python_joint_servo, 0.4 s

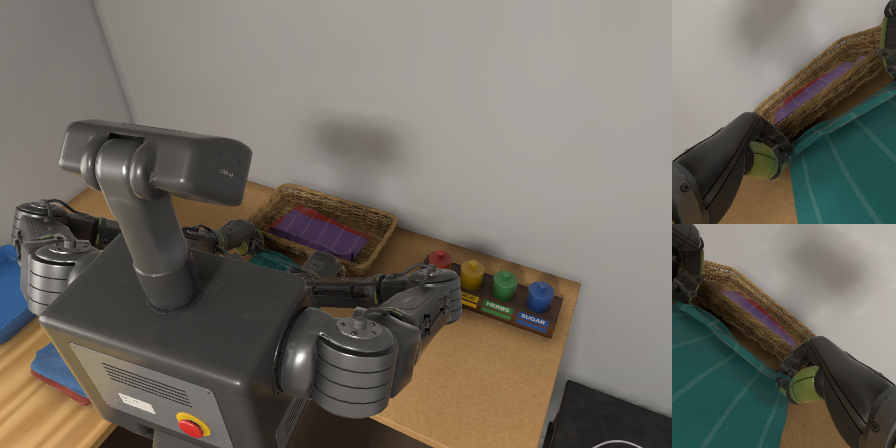R joints 61 12 -105 97 0 -86 107, 485 26 24, 36 1 -93, 93 -5 36, 0, tips 15 42 123, 21 57 125, 4 56 124, -13 54 122, -28 56 110. L joints 58 57 -96 104 -7 -36 93, 523 226 24, 33 -9 -94, -92 20 -34, 0, tips 14 -47 121, 21 -56 125, 4 -53 123, -12 -53 121, -28 -54 109. Torso joints 456. Base. Camera -302 -354 971, 69 29 -66, 35 -93 -5
right.servo_j([1.068, 0.207, -1.835, 1.688, 0.004, -1.500, 1.876])
right.gripper.move(0.000)
right.move_thumb(0.015, 0.042, 0.123)
right.move_index(0.021, 0.057, 0.125)
right.move_middle(0.004, 0.056, 0.124)
right.move_ring(-0.013, 0.054, 0.122)
right.move_little(-0.028, 0.056, 0.110)
left.servo_j([1.011, 1.003, -1.677, 1.813, -0.129, -0.622, 1.617])
left.gripper.move(0.000)
left.move_thumb(0.014, -0.047, 0.121)
left.move_index(0.021, -0.056, 0.125)
left.move_middle(0.004, -0.053, 0.123)
left.move_ring(-0.012, -0.053, 0.121)
left.move_little(-0.028, -0.054, 0.109)
torso.move(0.456)
base.move(0.000, 0.000, 0.000)

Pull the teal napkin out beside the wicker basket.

right.servo_j([1.067, 0.206, -1.833, 1.703, 0.005, -1.516, 1.874])
right.gripper.move(0.025)
right.move_thumb(0.015, 0.025, 0.124)
right.move_index(0.021, 0.068, 0.125)
right.move_middle(0.004, 0.068, 0.125)
right.move_ring(-0.013, 0.068, 0.122)
right.move_little(-0.027, 0.069, 0.110)
left.servo_j([1.035, 1.011, -1.711, 1.829, -0.141, -0.631, 1.641])
left.gripper.move(0.025)
left.move_thumb(0.015, -0.025, 0.125)
left.move_index(0.021, -0.068, 0.125)
left.move_middle(0.004, -0.068, 0.125)
left.move_ring(-0.012, -0.068, 0.121)
left.move_little(-0.027, -0.069, 0.109)
